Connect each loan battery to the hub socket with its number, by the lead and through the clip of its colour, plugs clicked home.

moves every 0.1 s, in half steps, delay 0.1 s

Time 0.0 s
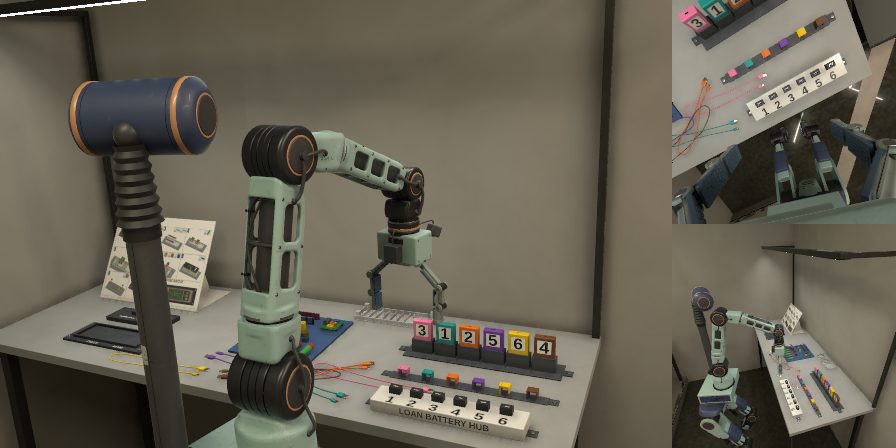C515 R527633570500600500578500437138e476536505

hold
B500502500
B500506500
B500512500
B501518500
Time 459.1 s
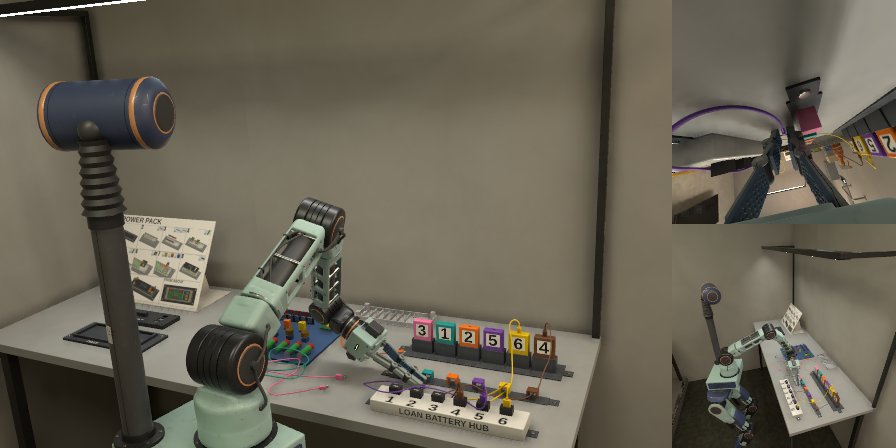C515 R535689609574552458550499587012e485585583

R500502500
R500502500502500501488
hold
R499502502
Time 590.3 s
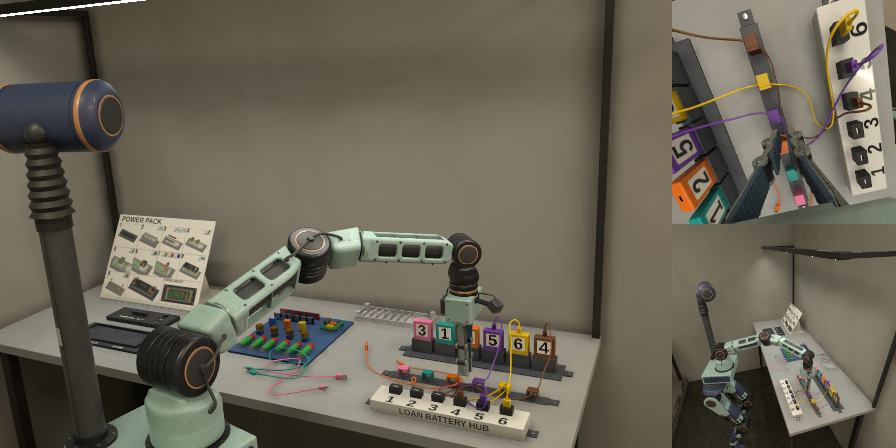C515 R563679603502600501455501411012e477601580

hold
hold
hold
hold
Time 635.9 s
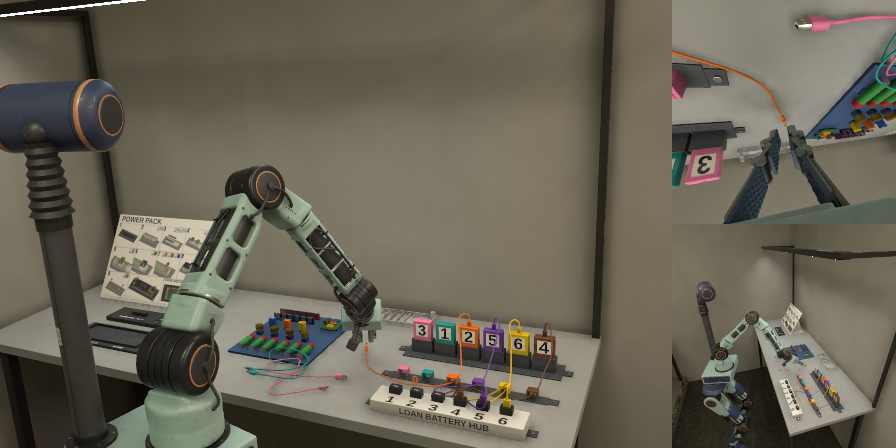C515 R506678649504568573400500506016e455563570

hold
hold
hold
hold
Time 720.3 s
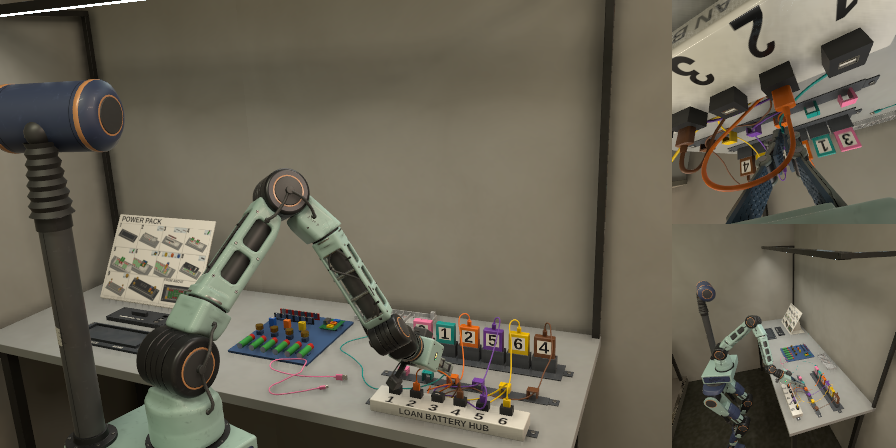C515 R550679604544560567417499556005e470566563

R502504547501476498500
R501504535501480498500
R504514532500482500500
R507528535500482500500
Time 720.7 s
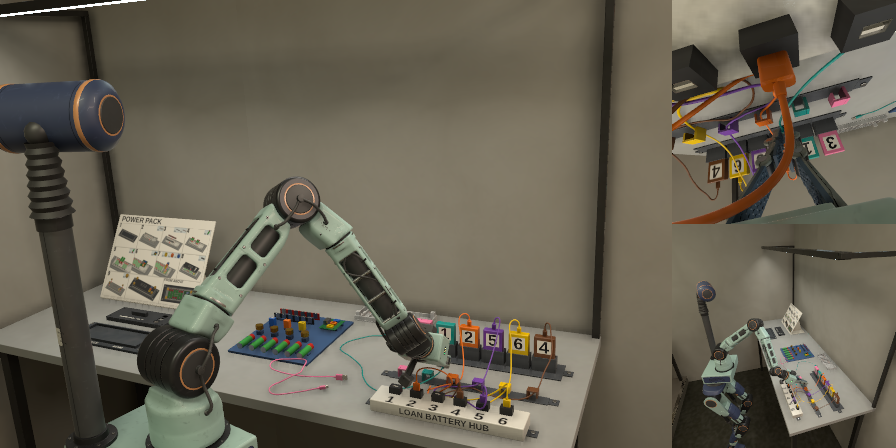C515 R550680613533559574409500541005e475571564

R508532536500482500500
R508530533501482498500
R505518537503478500500
R501508538500476500500e519536509
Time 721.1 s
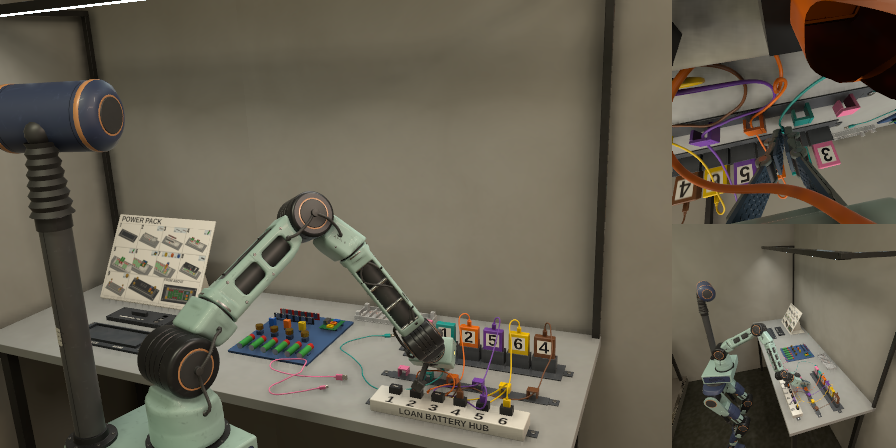C515 R552687621521559578404500527005e481580566

R492502536497474500500e509528511
R478502537497472500500
R467500535497474500500
R456500536497476500500
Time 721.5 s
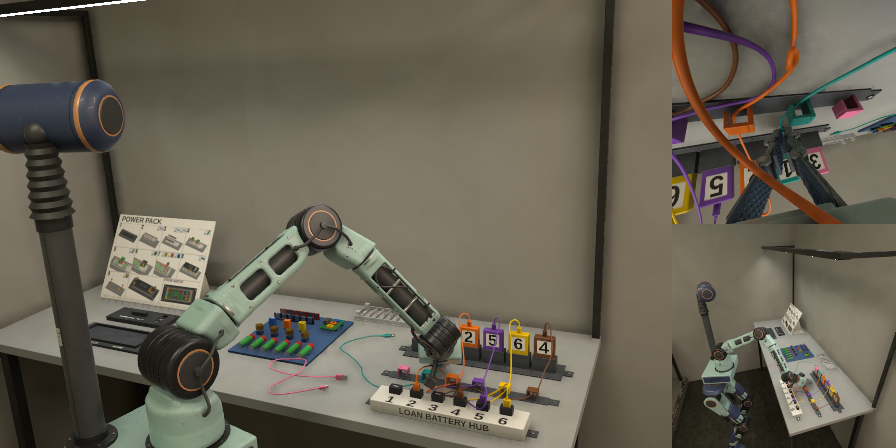C515 R549688629505560580400500506005e483585568

R450498533497480500500
R447500528497488500500
R445500523500496500500e470482516
R442500524500504500500e464476517
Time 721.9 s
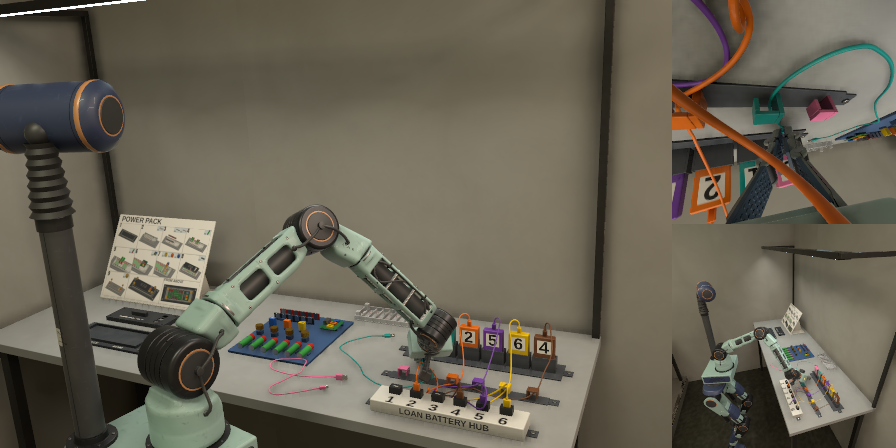C515 R538688636495562579400500494005e478583571

R443500522500510500500e458470514
R445498521500516500500e455466511
R447498520500520500500e454466510
R453500517500520500500e457472510
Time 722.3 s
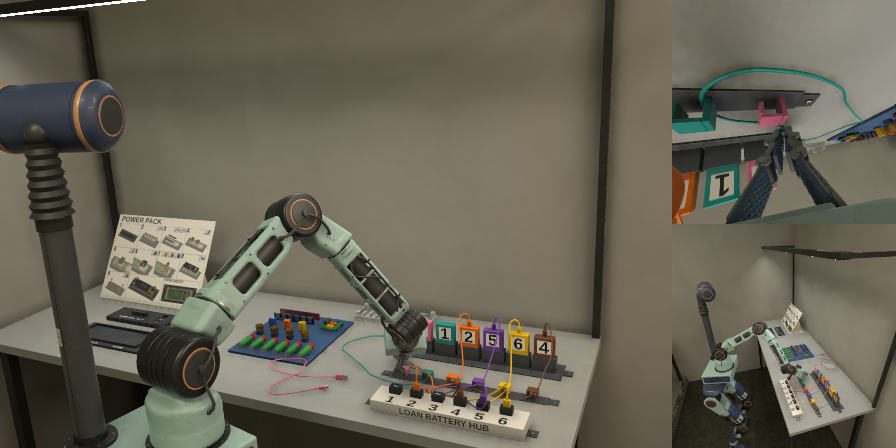C515 R525687641503561579400500504005e468576573

R474502509499512502500e473484506
R492500503
hold
hold
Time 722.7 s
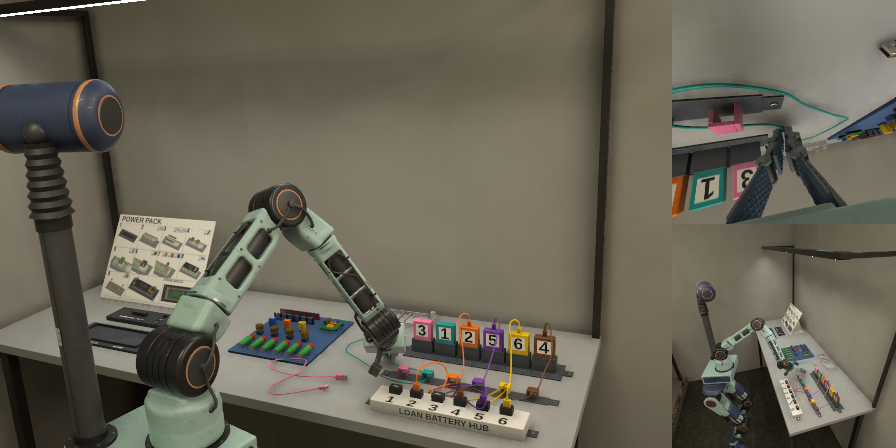C515 R521687643509562578401499511005e465574574

hold
hold
hold
hold
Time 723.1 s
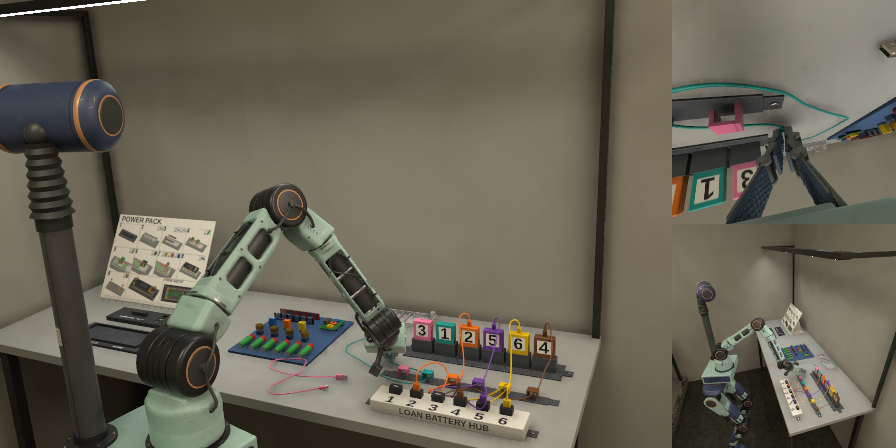C515 R521687643508562578401499511005e465574574

hold
hold
hold
hold
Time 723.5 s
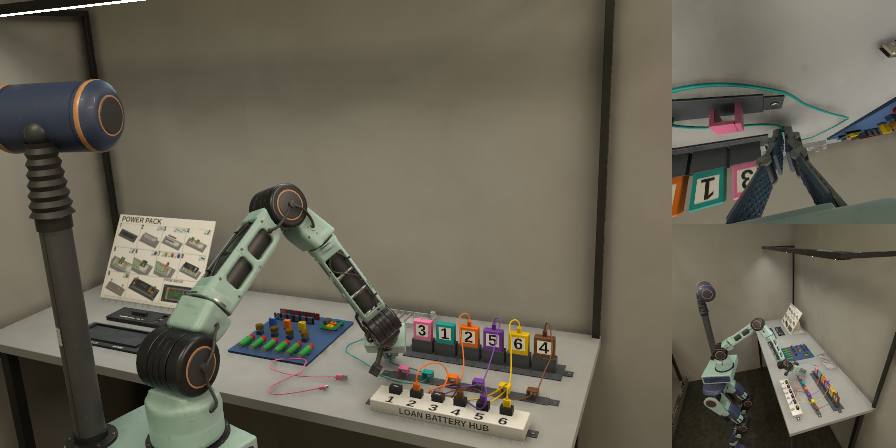C515 R521687643508562578401499511005e465574574

hold
hold
hold
hold
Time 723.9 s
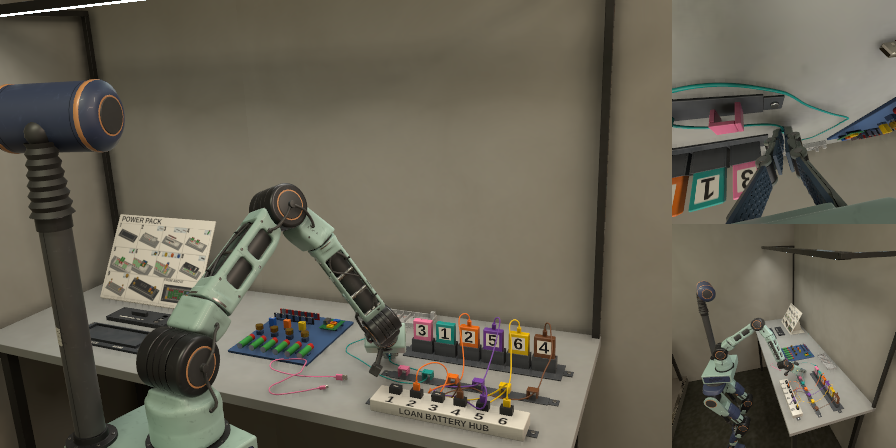C515 R521687643508562578401499511005e465574574

hold
hold
hold
hold
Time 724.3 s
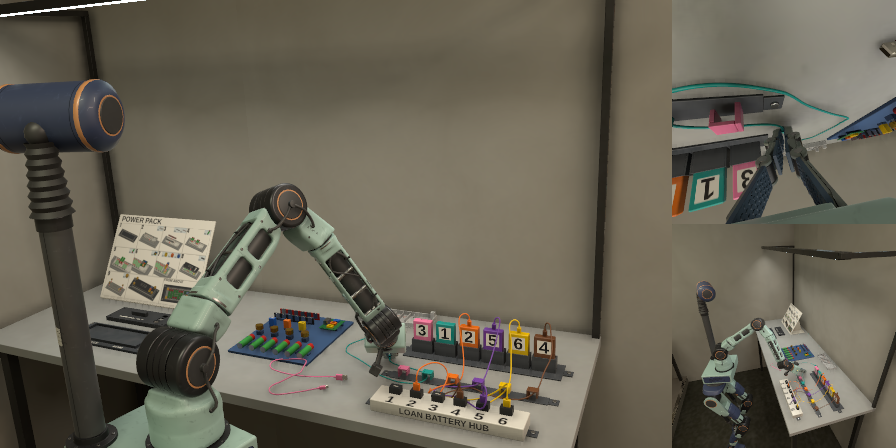C515 R521687643508562578401499511005e465574574

hold
R498506496513494498500
R498510493524488497510
R501508493518490497506
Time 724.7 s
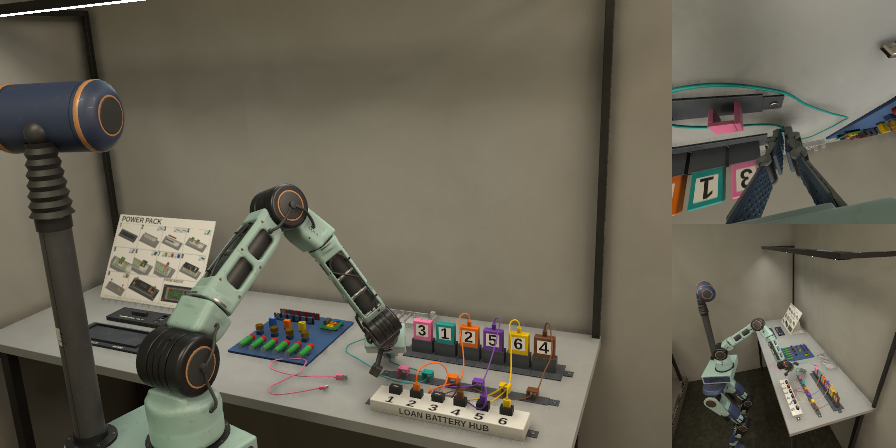C515 R520688642507557582400500508005e469577574

hold
hold
hold
R500504500
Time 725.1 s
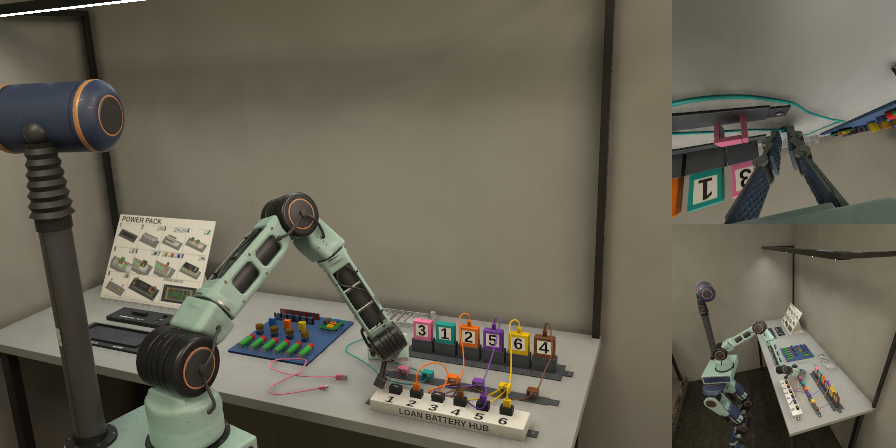C515 R520689642504552585400500505012e471579574

R500506500
hold
R500502500
R500502500
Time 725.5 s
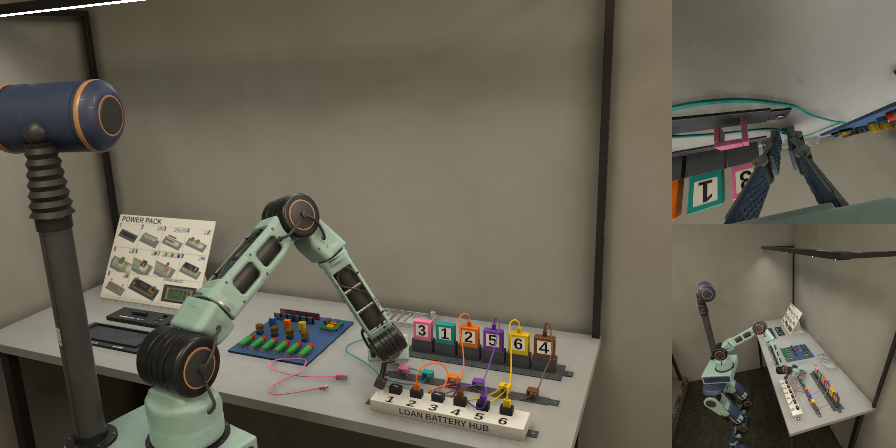C515 R520689642504552585400500505012e471579574

hold
hold
hold
hold
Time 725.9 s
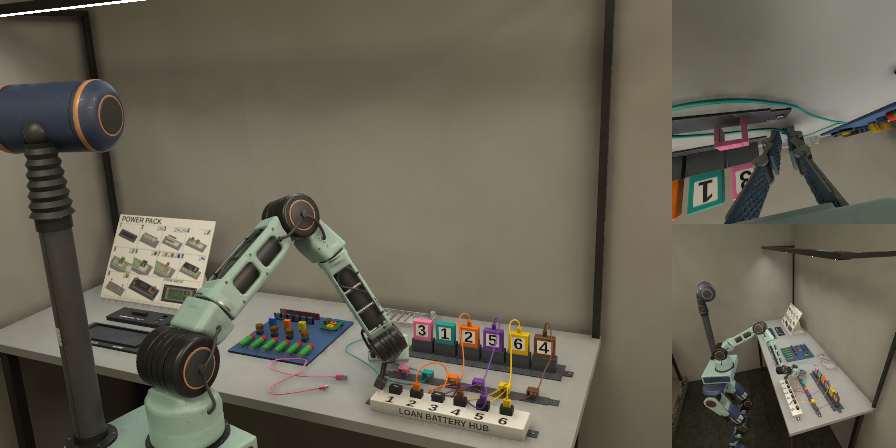C515 R520689642504552585400500505012e471579574

hold
hold
hold
hold
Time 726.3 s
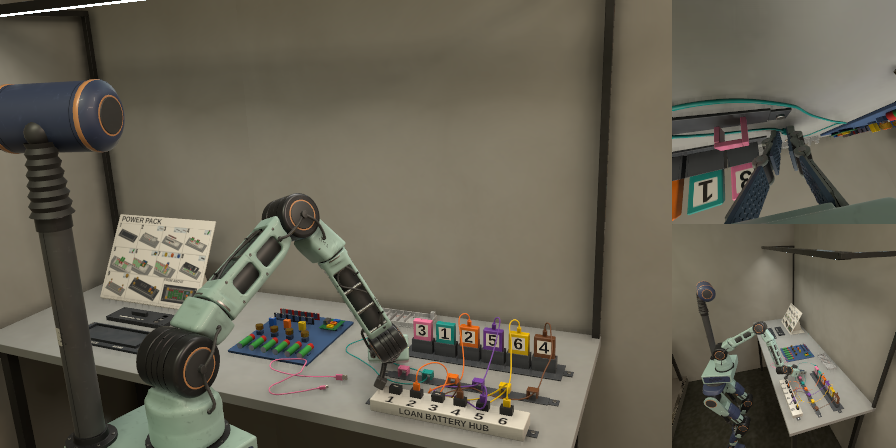C515 R520689642504552585400500505012e471579574

hold
R502500501500482500500
R503498503500464500500
R507498501500450500500e544548496
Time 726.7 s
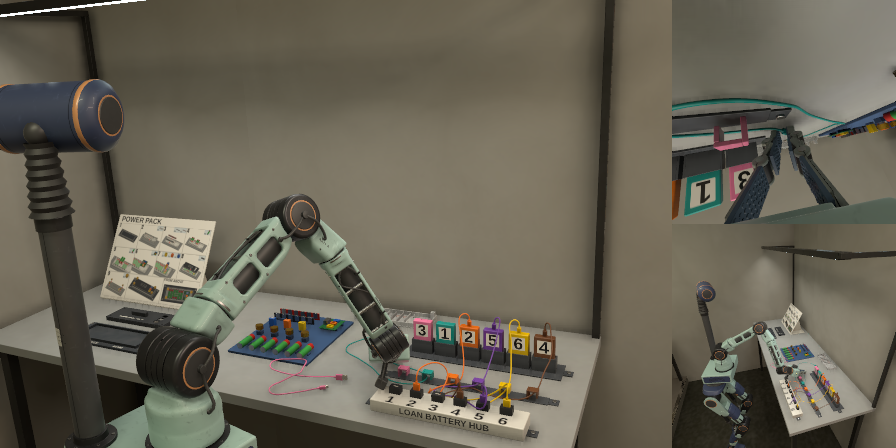C515 R520689642497552585400500496012e475582573

R504500498500444500500
R503504497500464500500
R501504498500488500500
hold
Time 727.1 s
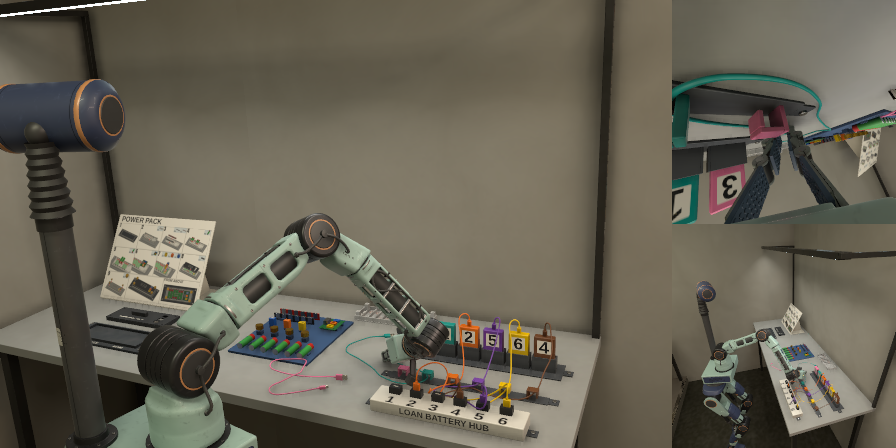C515 R521689642471552580406500465012e481591573

hold
hold
hold
hold
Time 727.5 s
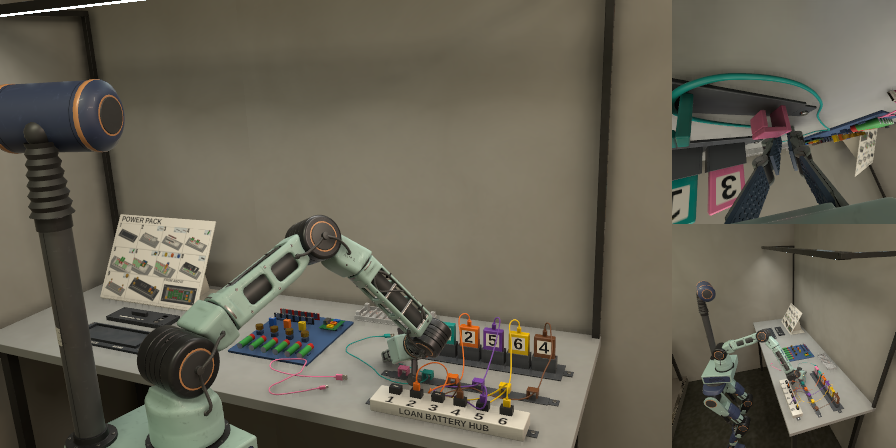C515 R521689642471552580406500465012e481591572

hold
hold
hold
hold
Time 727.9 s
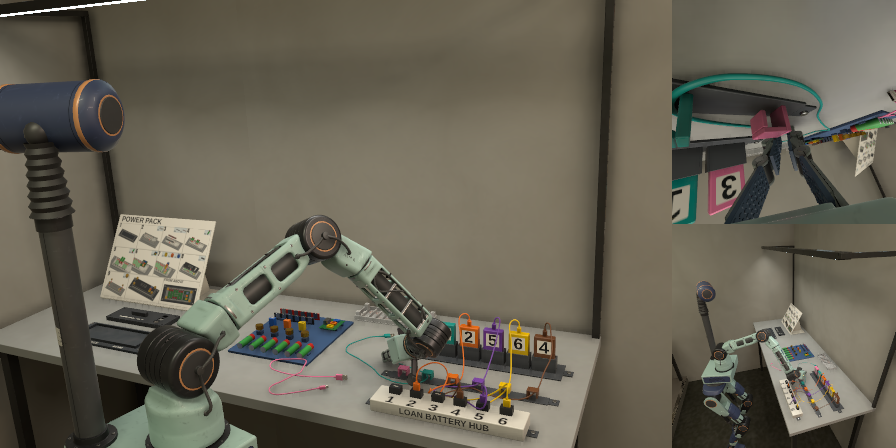C515 R521689642471552580406500466012e481591572

hold
R499500502493492496507
R500496503486486495500
R502496504487484494500
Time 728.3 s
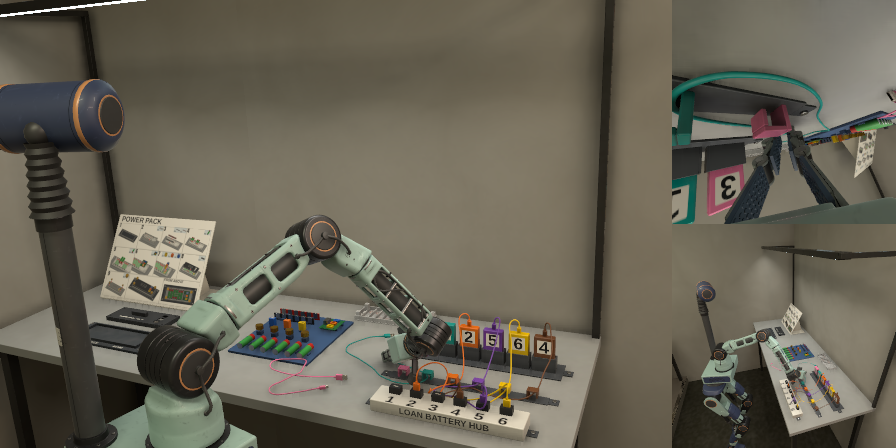C515 R521689642469556577408501462018e480591573

R502498504491484495500
R502500501494490498500
R500500503498496499500
hold
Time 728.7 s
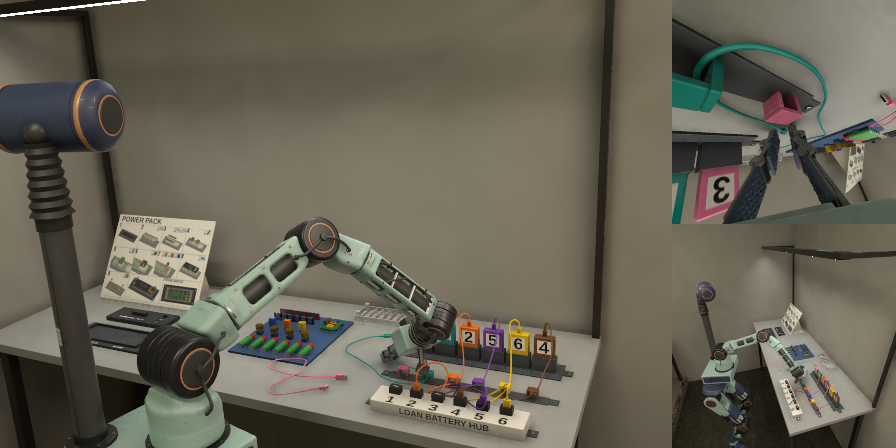C515 R522689642463562570412500453019e480593574

hold
hold
hold
hold
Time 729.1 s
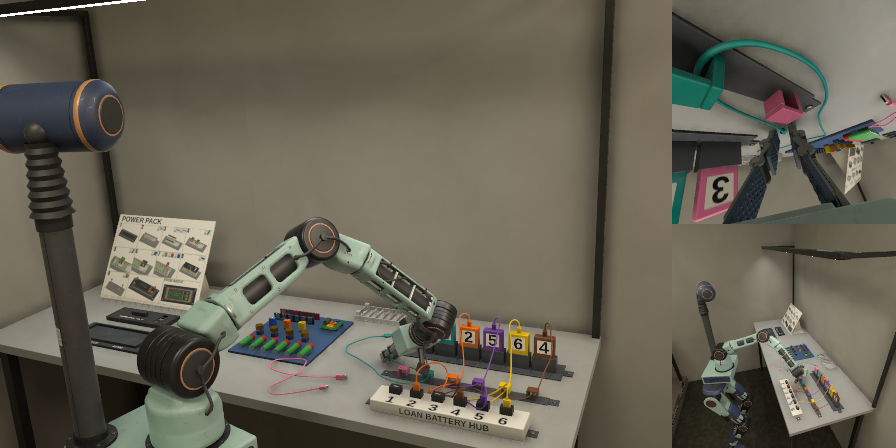C515 R522689642463561570412501453019e480593574

hold
hold
hold
hold
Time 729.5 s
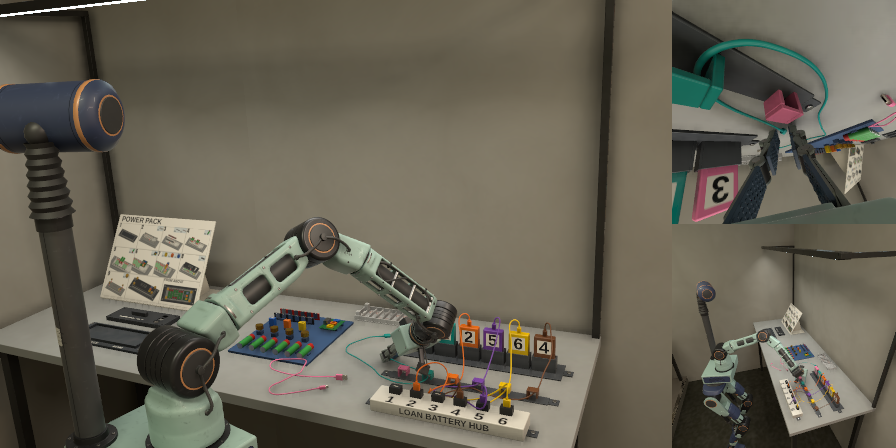C515 R522689642463561570412501453019e480593574

hold
hold
hold
hold
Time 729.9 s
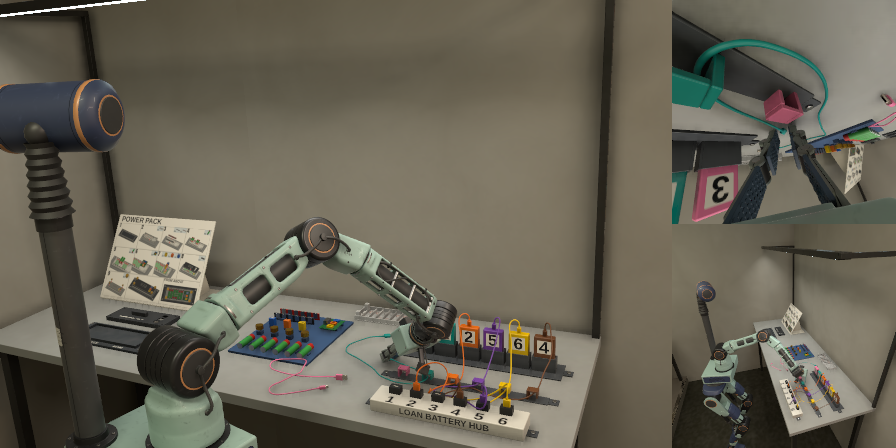C515 R522689642463561570412501453019e480593574

hold
hold
hold
hold
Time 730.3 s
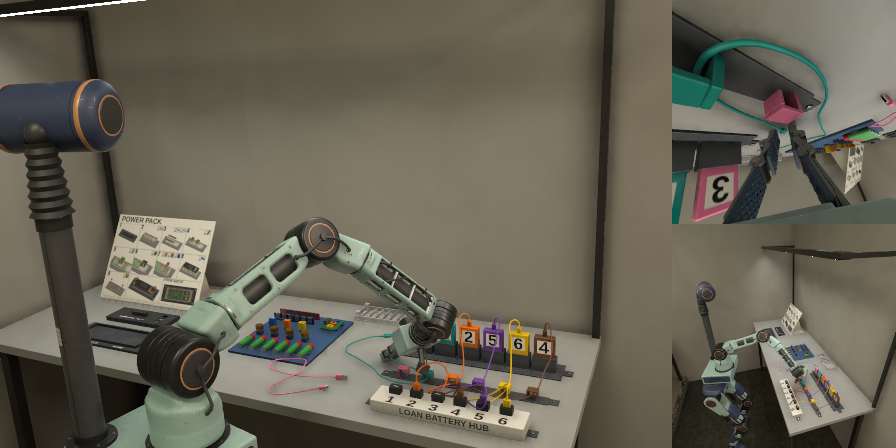C515 R522689642463561570412501453019e480593574

hold
hold
hold
hold
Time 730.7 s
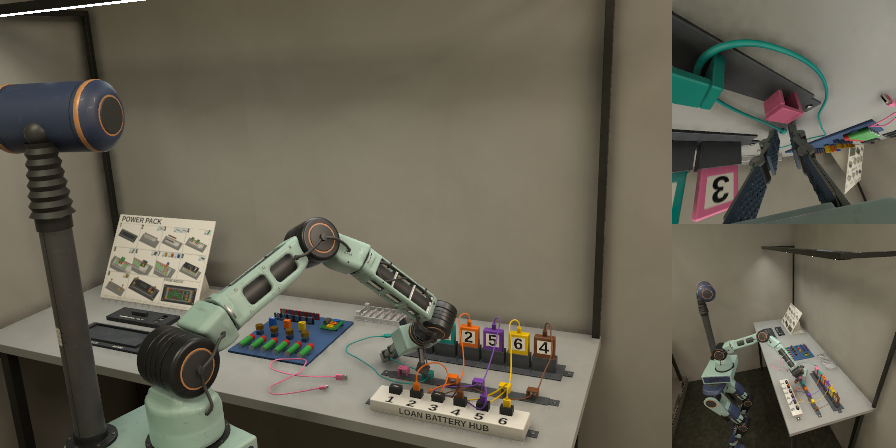C515 R522689642463561570412501453019e480593574

hold
hold
R503502497510488506496
R504502495519478511500
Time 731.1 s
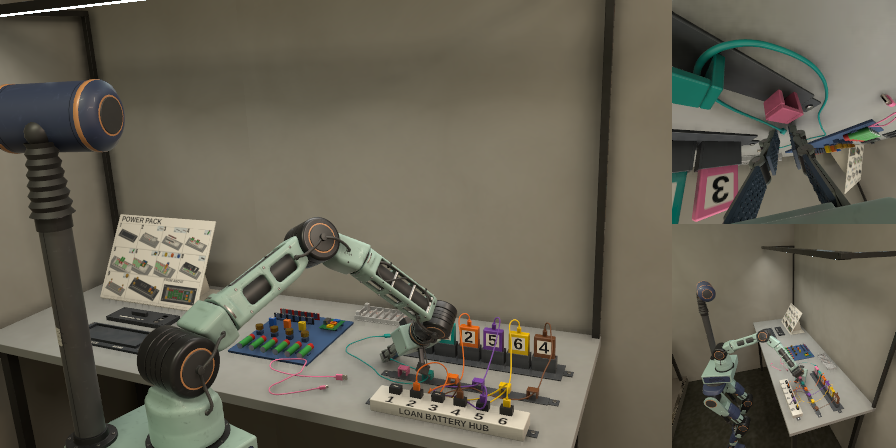C515 R521689643462561570412501452019e483595573

R504504490513484509500
R495500493
R490500494
R493500496
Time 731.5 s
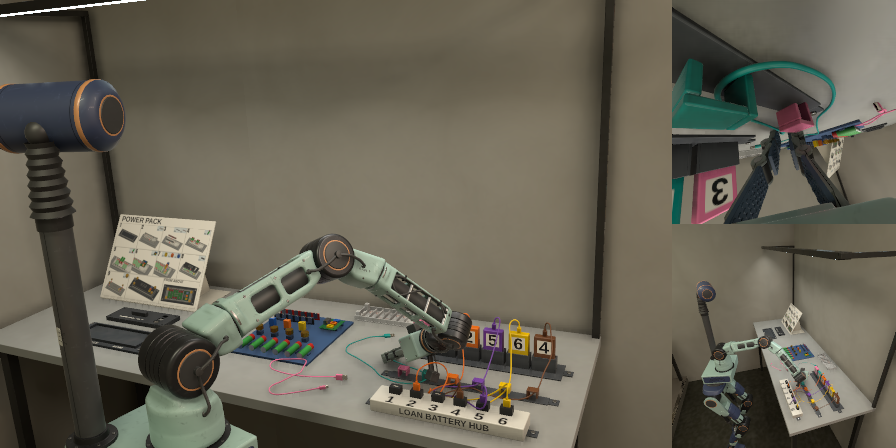C515 R521689641452553570417501444015e487600571

hold
R498500499
hold
hold
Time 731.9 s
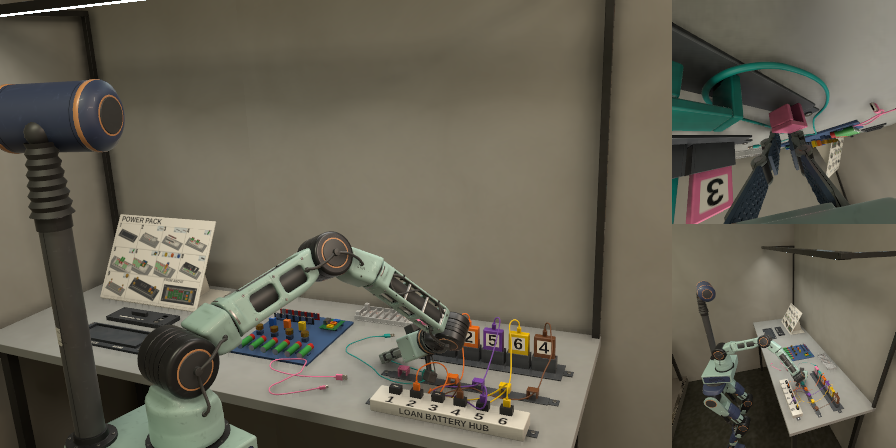C515 R521689640453553570417501444015e487600571

hold
hold
hold
hold
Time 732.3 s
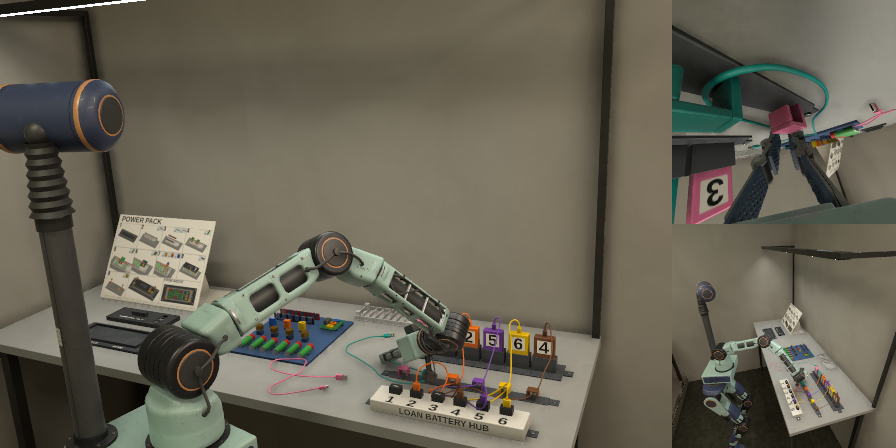C515 R521689640453553570417501444015e487600571

hold
hold
hold
hold
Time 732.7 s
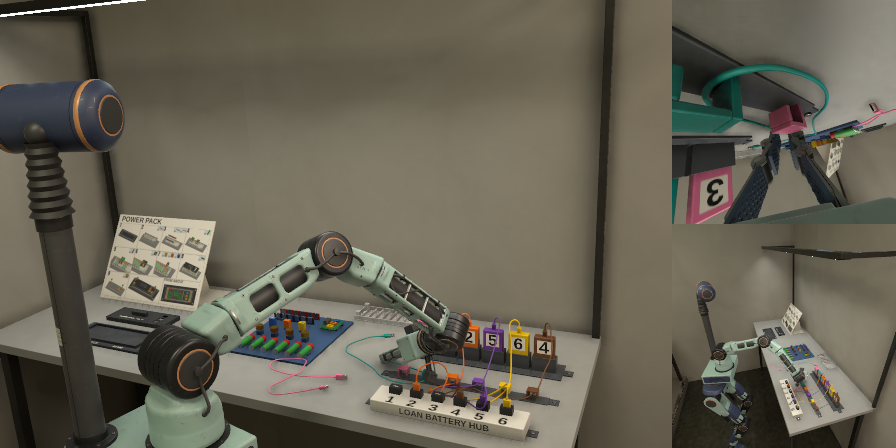C515 R521689640453553570417501444015e487600571

R502500507489494509500
R505500510480490517485
R505500507485492511500
hold
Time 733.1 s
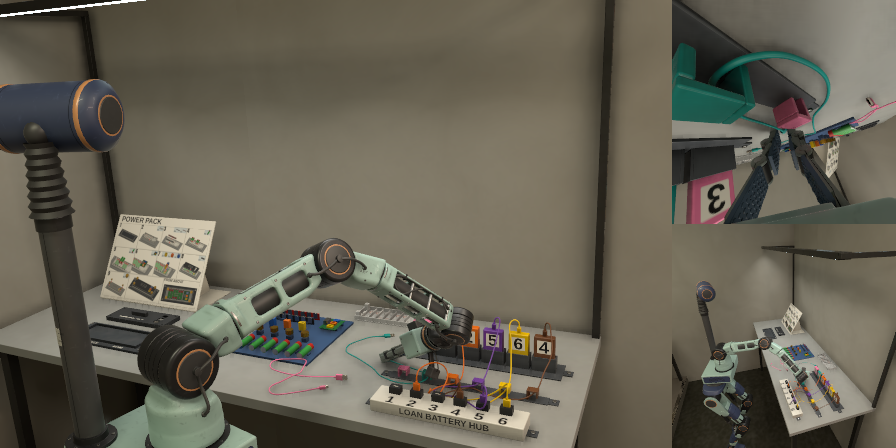C515 R521689642445555563421489440012e489606571

hold
R500502500
hold
hold
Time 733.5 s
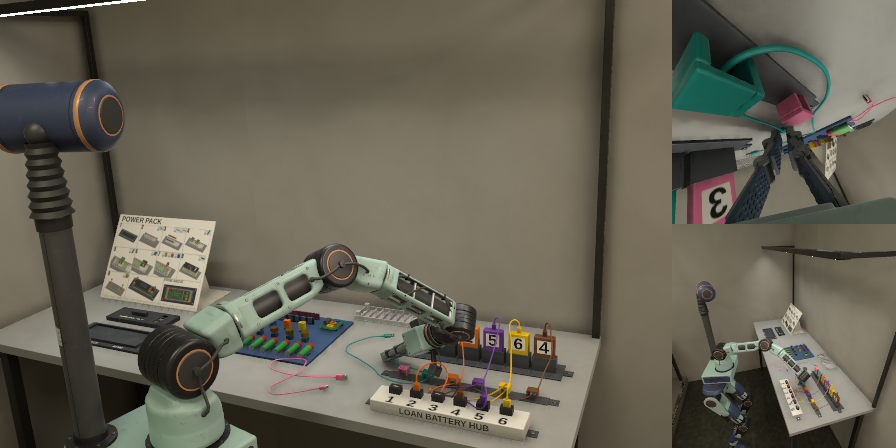C515 R521689641445556562421489440010e489606571

hold
hold
hold
hold
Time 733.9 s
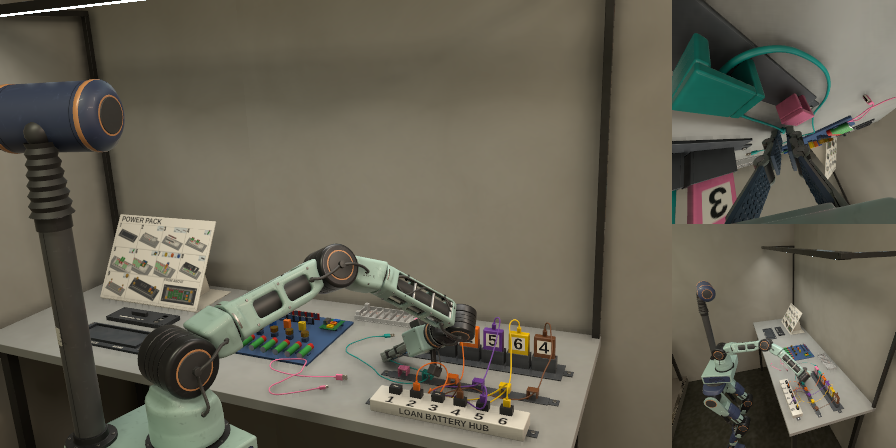C515 R521689641445555562421489440010e489606571

hold
hold
hold
hold
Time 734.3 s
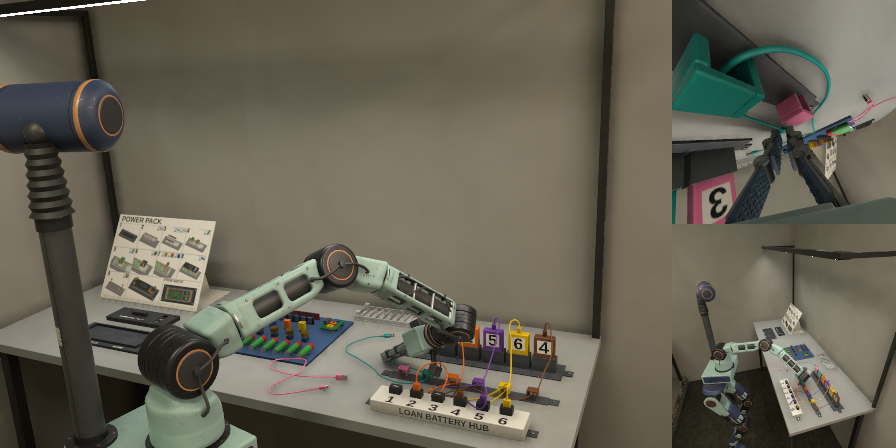C515 R521689641445555562421489440010e489606571

hold
hold
hold
hold
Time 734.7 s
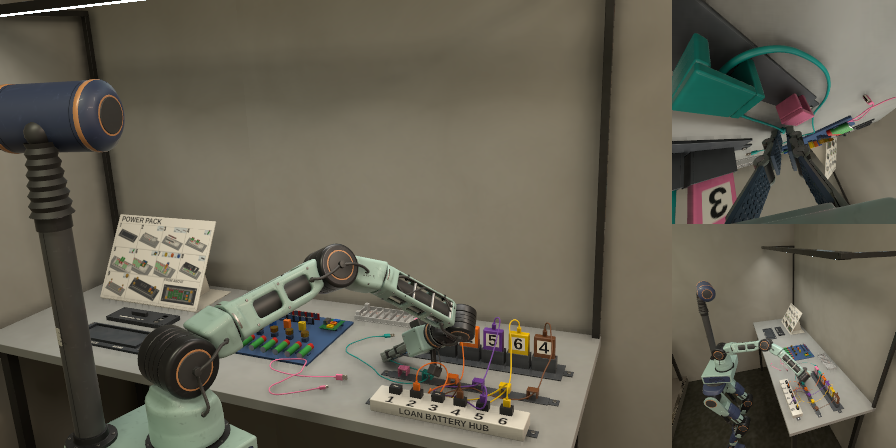C515 R521689641445555562421489440010e489606571

hold
hold
hold
hold
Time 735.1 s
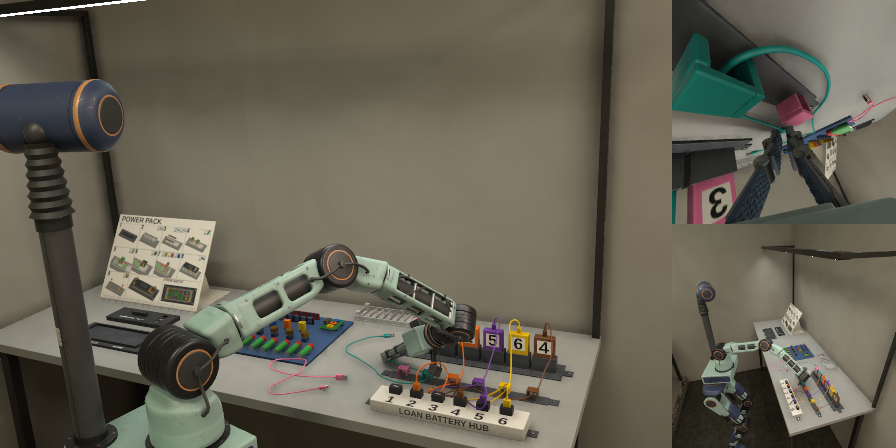C515 R521689641445555562421489440010e489606571

hold
hold
hold
hold
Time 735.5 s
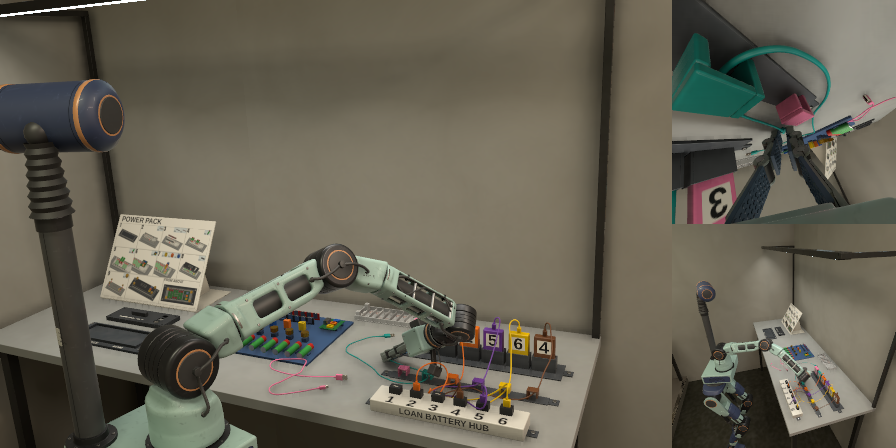C515 R521689641445555562421489440010e489606571

hold
hold
hold
hold
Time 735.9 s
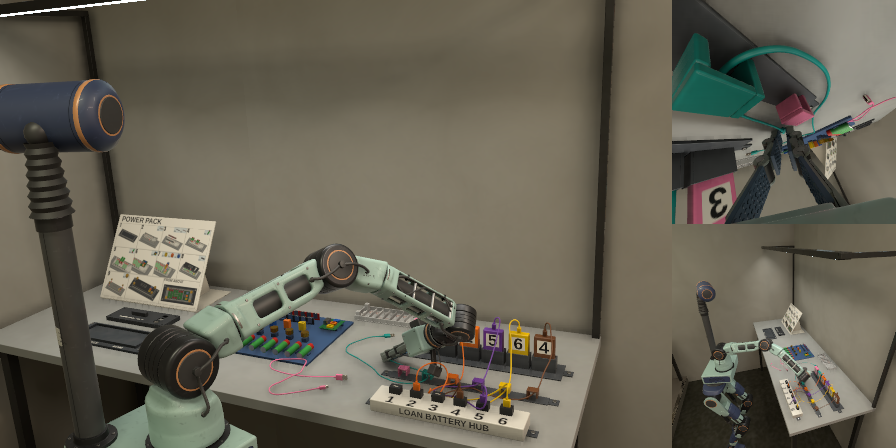C515 R521689641445555562421489440010e489606571

hold
hold
hold
hold
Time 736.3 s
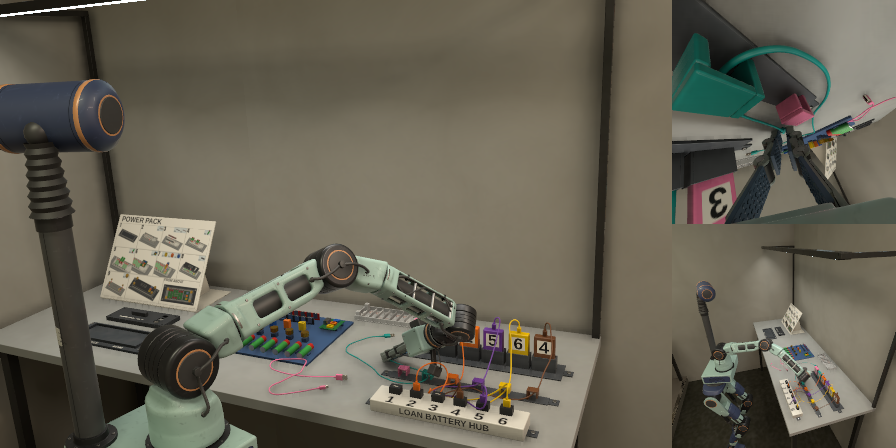C515 R521689641445555562421489440010e489606571

hold
hold
hold
hold
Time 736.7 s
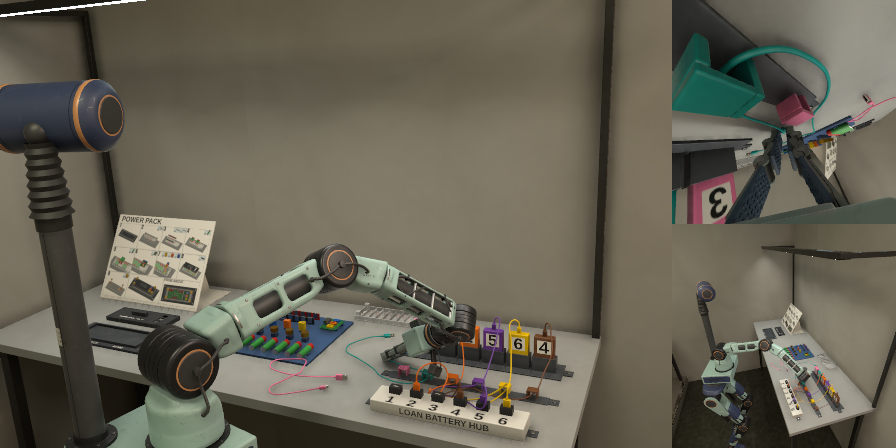C515 R521689641445555562421489440010e489606571

hold
hold
hold
hold
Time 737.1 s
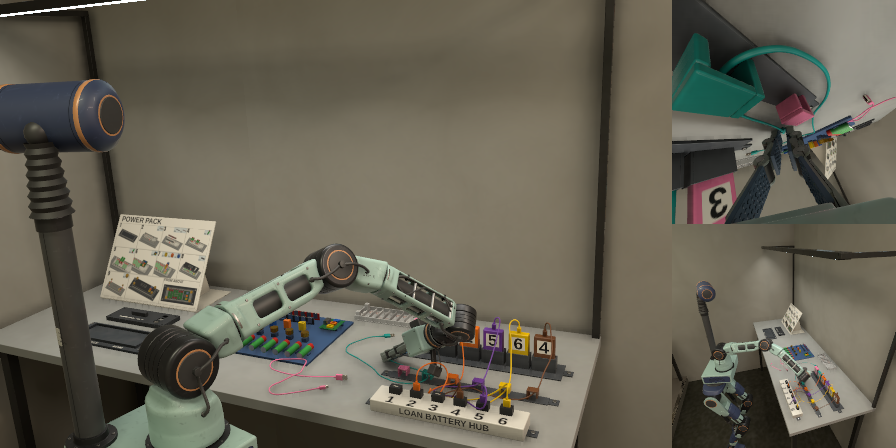C515 R521689641445555562421489440010e489606571

hold
hold
hold
hold
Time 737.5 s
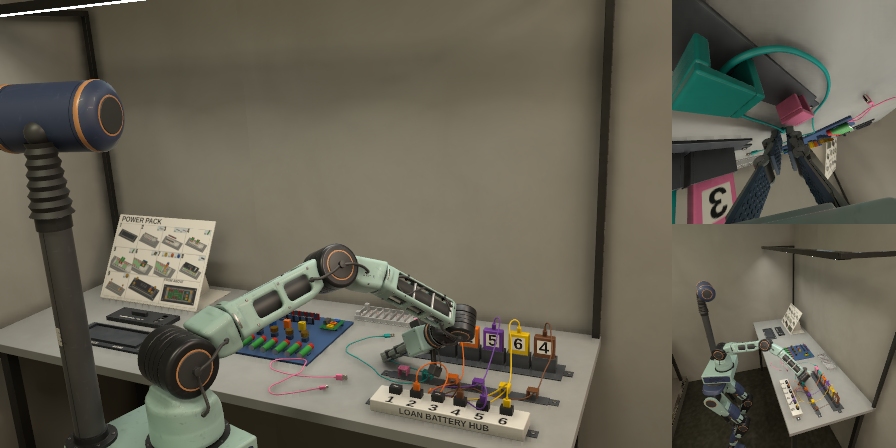C515 R521689641445555562421489440010e489606571

hold
hold
hold
hold
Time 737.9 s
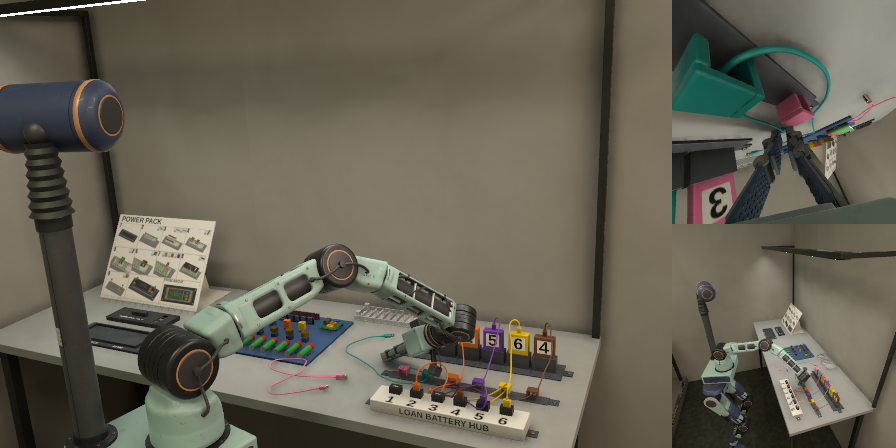C515 R521689641445555562421489440010e489606571

hold
hold
hold
hold
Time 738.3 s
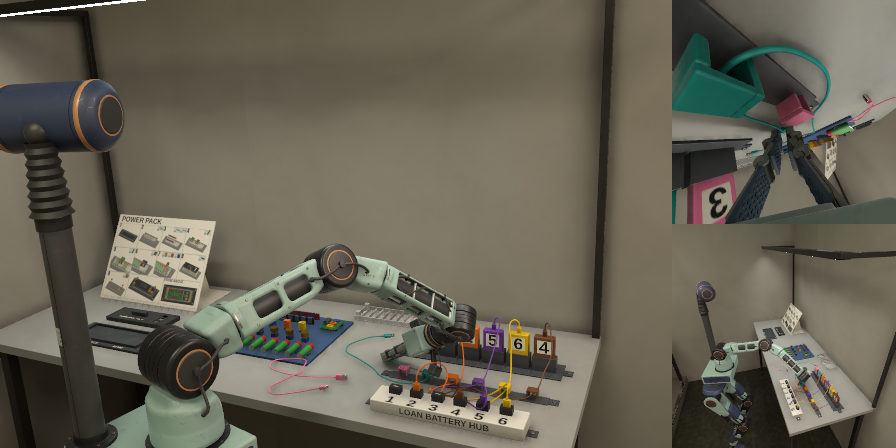C515 R521689641445555562421489440010e489606571

hold
hold
hold
hold
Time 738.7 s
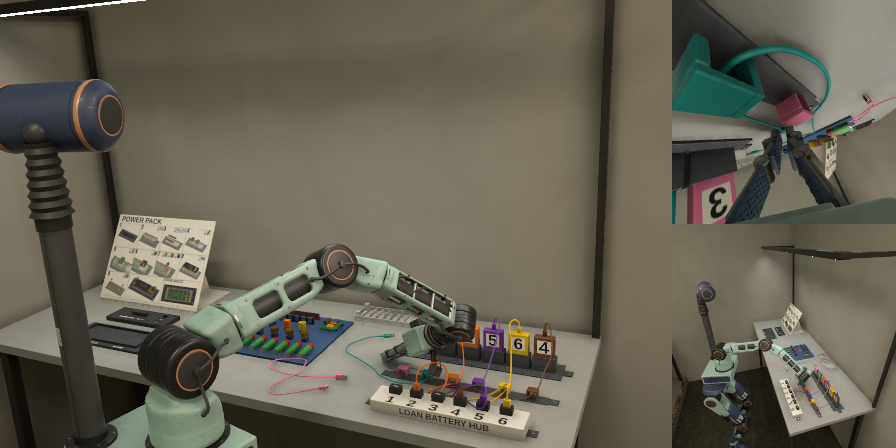C515 R521689641445555562421489440010e489606571

hold
hold
hold
hold
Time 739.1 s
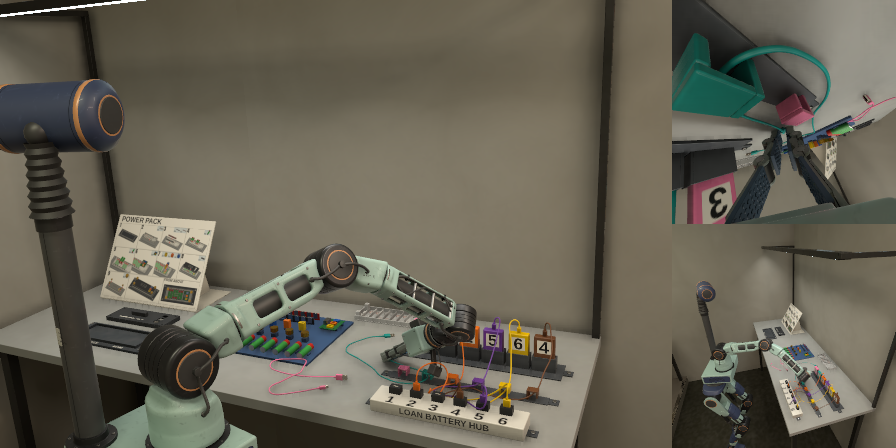C515 R521689641445555562421489440010e489606571

hold
hold
hold
hold
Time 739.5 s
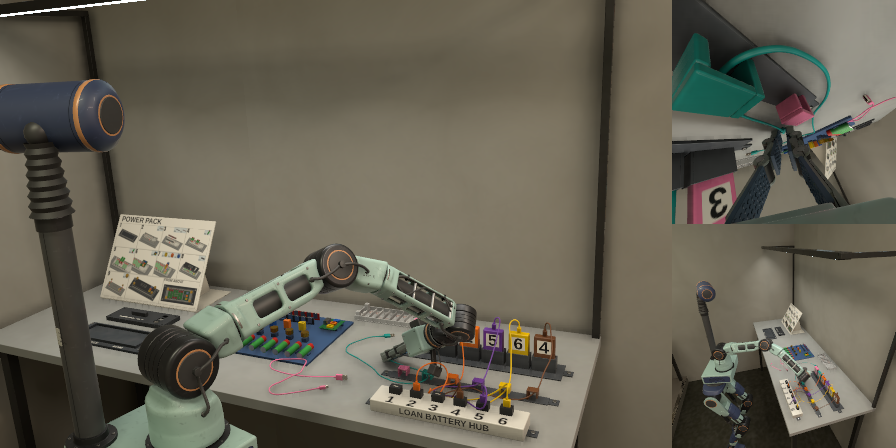C515 R521689641445555562421489440010e489606571

hold
hold
hold
hold
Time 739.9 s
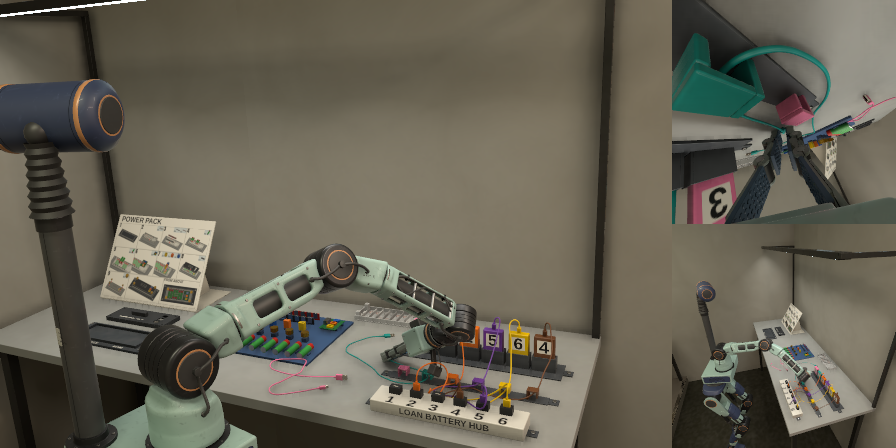C515 R521689641445555562421489440010e489606571

hold
hold
hold
hold
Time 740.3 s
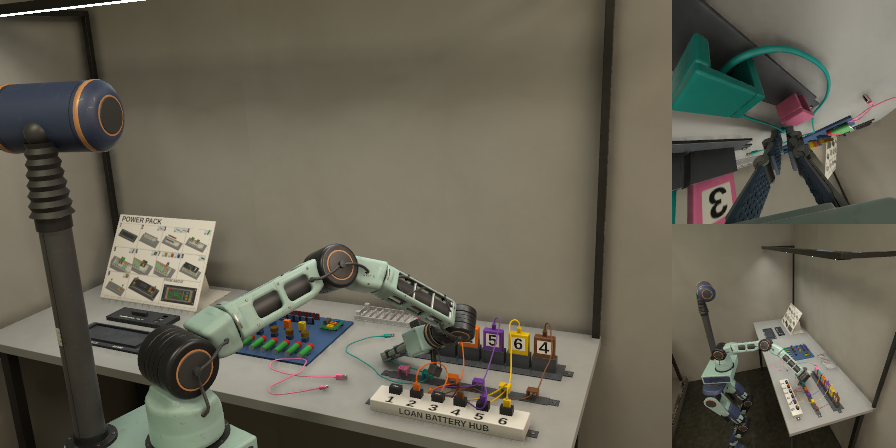C515 R521689641445555562421489440010e489606571

hold
hold
hold
hold
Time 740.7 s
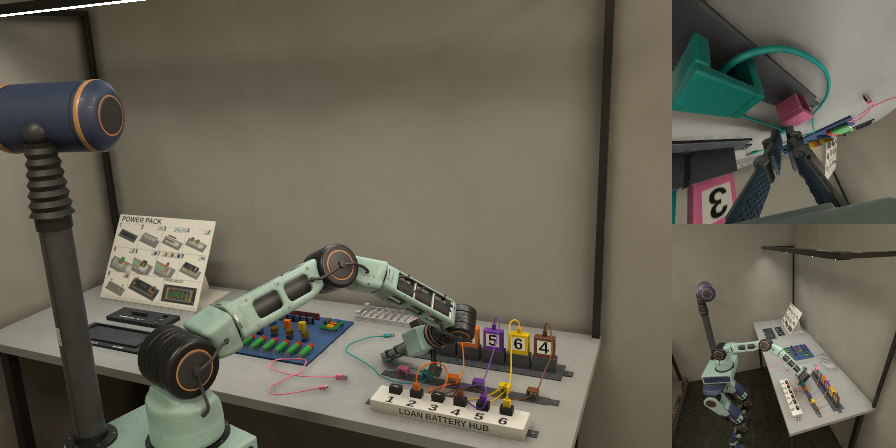C515 R521689641445555562421489440010e489606571

hold
hold
hold
hold
